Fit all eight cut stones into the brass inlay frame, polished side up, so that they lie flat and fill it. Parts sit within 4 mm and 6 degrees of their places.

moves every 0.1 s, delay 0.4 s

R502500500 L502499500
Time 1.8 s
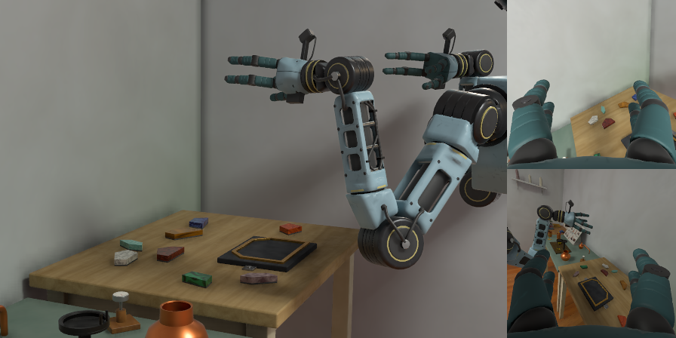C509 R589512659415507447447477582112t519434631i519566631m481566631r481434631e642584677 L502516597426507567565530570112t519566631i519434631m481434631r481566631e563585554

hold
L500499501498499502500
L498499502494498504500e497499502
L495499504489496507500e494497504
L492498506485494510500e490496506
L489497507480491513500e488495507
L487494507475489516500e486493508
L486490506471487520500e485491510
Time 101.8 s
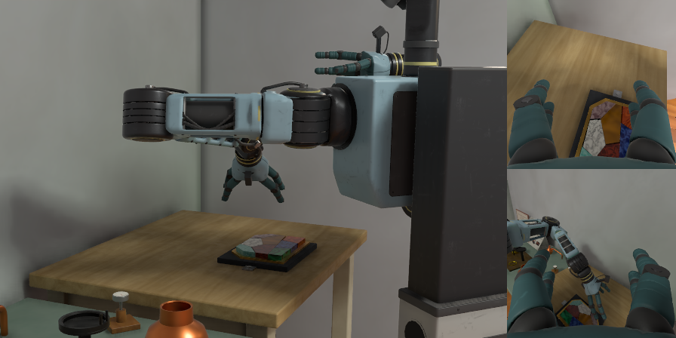C509 R542512642402507480479477595112t519434631i519566631m481566631r481434631e601584643 L501584662507572569599500490112t519566631i519434631m481434631r481566631e455531562

L501498499
hold
hold
hold
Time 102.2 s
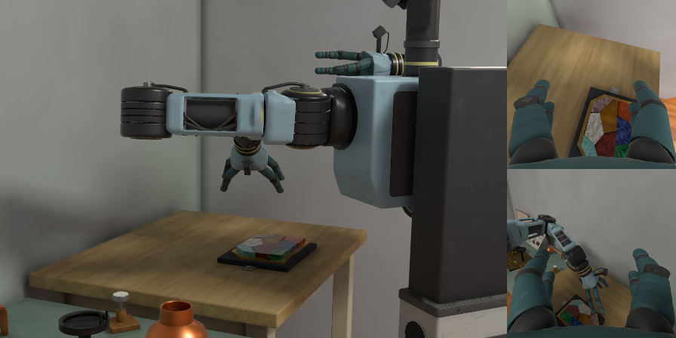C509 R542512642402507480479478595112t519434631i519566631m481566631r481434631e601584643 L500579659507572569599500490112t519566631i519434631m481434631r481566631e455530558

hold
hold
hold
hold
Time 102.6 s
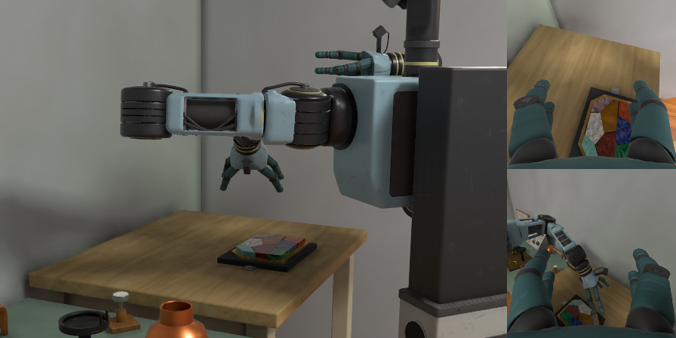C509 R542512642402507480479477595112t519434631i519566631m481566631r481434631e601584643 L500578659507572569599500490112t519566631i519434631m481434631r481566631e455530558

hold
hold
hold
hold
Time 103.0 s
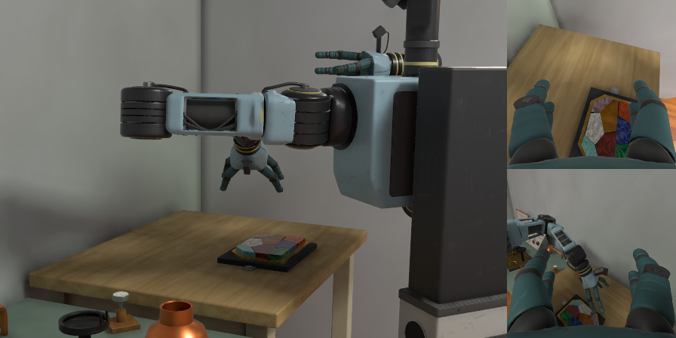C509 R542512642402507480479477595112t519434631i519566631m481566631r481434631e601584643 L500578659507572569599500490112t519566631i519434631m481434631r481566631e455530558

hold
hold
hold
hold
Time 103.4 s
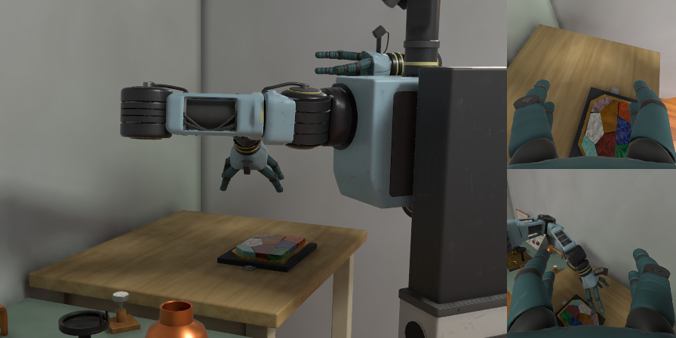C509 R542512642402507480479477595112t519434631i519566631m481566631r481434631e601584643 L500578659507572569599500490112t519566631i519434631m481434631r481566631e455530558

done
